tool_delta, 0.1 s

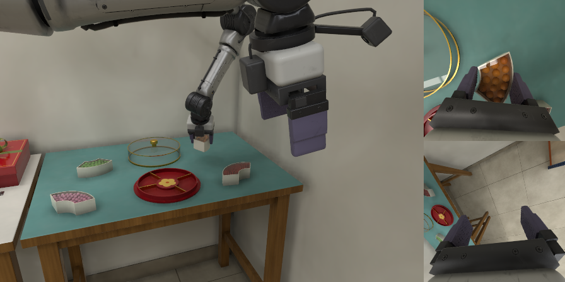R 99 117 377, 21 96 16, 19 12 -97, 94. L -34 420 1143, 5 90 44, 99 0 -12, 61. Base. Camera 1317, 0 35 94, 100 -1 0

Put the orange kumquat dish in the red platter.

L492491492508500483496 B500500500
